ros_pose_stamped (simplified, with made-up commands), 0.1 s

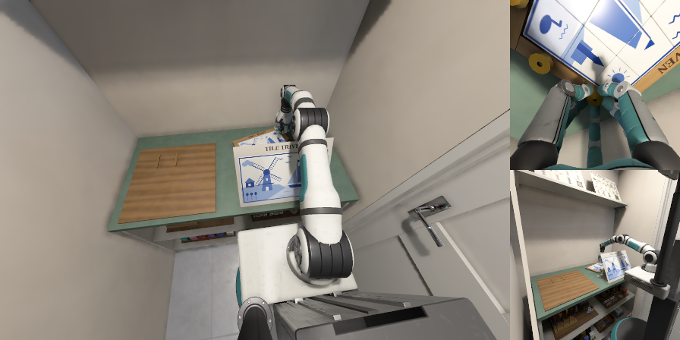R 779 -99 37, 0 0 -100, 100 3 0, 20, tips 0 -18 146, 18 -4 147, 11 14 146, -11 14 146, -17 -6 146. Base. Head -8 56. Camera 15 176 778, 55 -8 -83, -13 -99 0
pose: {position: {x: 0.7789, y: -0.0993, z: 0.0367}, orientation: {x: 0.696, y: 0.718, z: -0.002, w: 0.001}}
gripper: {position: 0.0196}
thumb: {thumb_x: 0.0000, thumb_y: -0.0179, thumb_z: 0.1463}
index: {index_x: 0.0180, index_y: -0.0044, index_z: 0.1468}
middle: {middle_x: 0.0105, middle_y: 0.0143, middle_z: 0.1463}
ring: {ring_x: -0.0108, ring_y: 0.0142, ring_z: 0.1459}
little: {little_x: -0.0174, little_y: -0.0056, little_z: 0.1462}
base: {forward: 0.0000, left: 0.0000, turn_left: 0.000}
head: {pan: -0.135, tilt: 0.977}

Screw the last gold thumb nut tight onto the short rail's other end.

pose: {position: {x: 0.7790, y: -0.0990, z: 0.0377}, orientation: {x: 0.837, y: 0.547, z: -0.002, w: 0.000}}
gripper: {position: 0.0050}
thumb: {thumb_x: 0.0000, thumb_y: -0.0049, thumb_z: 0.1388}
index: {index_x: -0.0017, index_y: 0.0004, index_z: 0.1351}
middle: {middle_x: -0.0009, middle_y: 0.0004, middle_z: 0.1356}
ring: {ring_x: -0.0005, ring_y: 0.0017, ring_z: 0.1370}
little: {little_x: 0.0006, little_y: -0.0024, little_z: 0.1362}
base: {forward: 0.0001, left: 0.0001, turn_left: 0.000}
head: {pan: -0.136, tilt: 0.977}
